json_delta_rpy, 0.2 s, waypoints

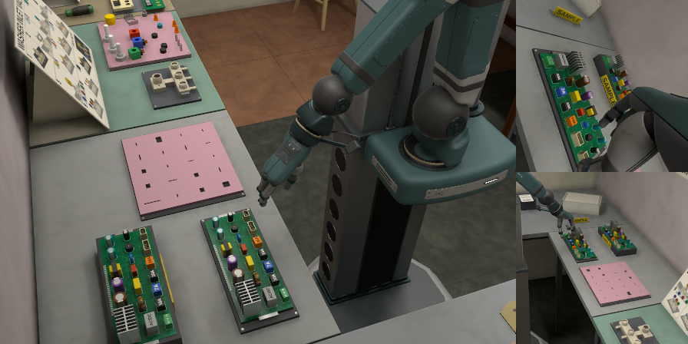R 84 -379 128, -25 -6 -97, 40 -92 -5, 34, tips 15 13 124, 15 80 126, 7 44 74. Base. Camera 832 -668 909, -70 24 -67, 32 95 0

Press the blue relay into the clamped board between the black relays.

{"arm": {"position": {"x": -1.3, "y": -0.4, "z": -0.3}, "rotation": {"roll": 0.0, "pitch": 0.0, "yaw": 0.1}, "thumb": {"thumb_x": 0.1, "thumb_y": 0.0, "thumb_z": 0.0}, "index": {"index_x": 0.1, "index_y": 0.1, "index_z": 0.0}, "middle": {"middle_x": 0.0, "middle_y": 0.1, "middle_z": 0.3}}, "base": {"forward": -0.1, "left": 0.0, "turn_left": 0.0}}
